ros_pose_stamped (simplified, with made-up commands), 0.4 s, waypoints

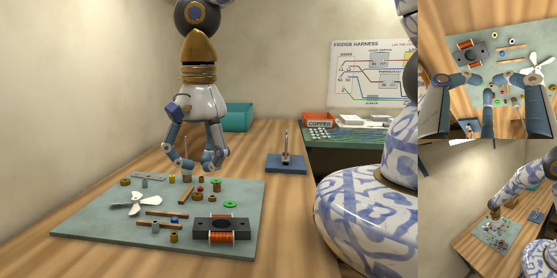R 420 96 113, 0 -1 -100, 87 -49 1, 21, tips 0 -18 132, 16 9 132, -16 10 132. Base. Camera 211 558 290, 37 -90 -24, -92 -38 -1
pose: {position: {x: 0.4199, y: 0.0956, z: 0.1132}, orientation: {x: 0.863, y: 0.506, z: -0.001, w: 0.007}}
gripper: {position: 0.0212}
thumb: {thumb_x: 0.0000, thumb_y: -0.0183, thumb_z: 0.1320}
index: {index_x: 0.0160, index_y: 0.0094, index_z: 0.1322}
middle: {middle_x: -0.0161, middle_y: 0.0100, middle_z: 0.1325}
base: {forward: 0.0000, left: 0.0000, turn_left: 0.000}

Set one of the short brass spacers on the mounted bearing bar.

pose: {position: {x: 0.4357, y: 0.1690, z: 0.0540}, orientation: {x: 0.884, y: 0.468, z: 0.005, w: 0.001}}
gripper: {position: 0.0214}
thumb: {thumb_x: 0.0000, thumb_y: -0.0178, thumb_z: 0.1320}
index: {index_x: 0.0157, index_y: 0.0093, index_z: 0.1322}
middle: {middle_x: -0.0161, middle_y: 0.0100, middle_z: 0.1324}
base: {forward: 0.0000, left: 0.0001, turn_left: 0.000}
